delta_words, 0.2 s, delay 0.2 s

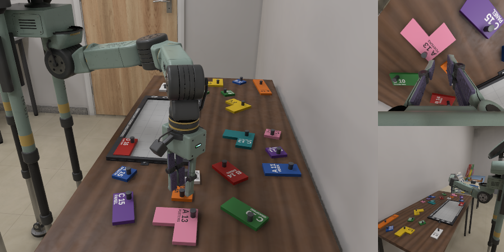R -11 447 601, -2 100 1, -72 -2 69, 28. Base. Camera 517, 0 44 90, 100 -1 0

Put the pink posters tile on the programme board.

R right 21 down 7 near 37 tipnear 1 cw 4 tipright 1 B500500500
